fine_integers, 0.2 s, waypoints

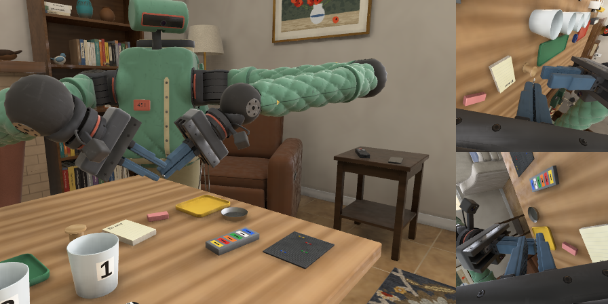R 836 163 144, -49 66 -58, 35 -46 -82, 15. L 800 174 133, 44 -69 -57, 33 -47 82, 1. Camera 1423 307 297, -98 -2 -20, -2 100 0
83595,16289,14416,-20952,-7013,3554,1497,79971,17421,13255,21007,6370,3028,115

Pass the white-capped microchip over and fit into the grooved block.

83400,16507,14139,-21014,-6941,3535,1497,80043,17499,13308,21006,6368,3026,316
